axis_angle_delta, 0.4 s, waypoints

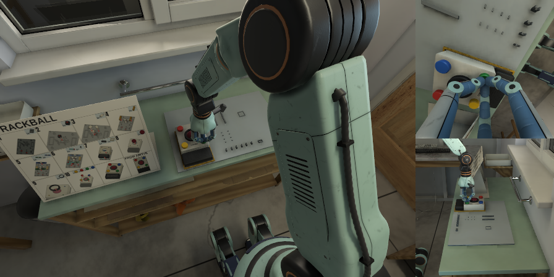R 434 86 77, 0 0 -100, -98 18 0, 1, tips 0 -8 147, 8 4 147, -8 5 147. Base. Head -17 57. Camera 44 189 698, 52 -16 -84, -30 -95 0

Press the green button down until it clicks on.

position: 0.0 0.0 -1.8; rotation: 0.06 0.64 0.76 1.0; gripper: 0.0; thumb: 0.0 0.1 0.0; index: -0.4 -0.4 0.0; middle: 0.3 -0.4 0.0
base: 0.1 0.0 0.0
